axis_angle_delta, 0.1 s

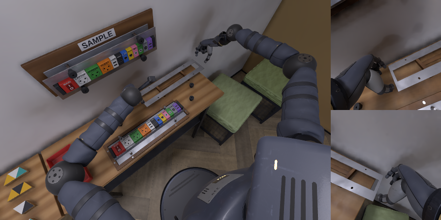R 671 -418 64, -3 26 -97, 99 11 0, 36, tips 15 11 124, 15 82 125, 6 43 74, -10 40 66, -22 39 59. L 622 23 66, 3 -25 -97, -99 -11 0, 37, tips 15 -11 124, 15 -82 125, 7 -44 74, -10 -40 66, -21 -39 60. Base. Camera 181 132 711, 41 -25 -88, -54 -84 -2

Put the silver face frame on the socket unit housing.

right position: 0.0 0.0 0.0; thumb: 0.0 0.0 0.0; index: 0.0 0.0 0.0; middle: 0.0 0.0 0.0; ring: 0.0 0.0 0.0; little: 0.0 0.0 0.0
left position: 0.1 0.0 -0.3; rotation: -0.83 -0.26 0.49 0.3; gripper: 3.7; thumb: 0.0 0.0 0.0; index: 0.0 0.0 0.0; middle: 0.0 0.0 0.0; ring: 0.0 0.0 0.0; little: 0.0 0.0 0.0
base: 0.0 0.0 0.0
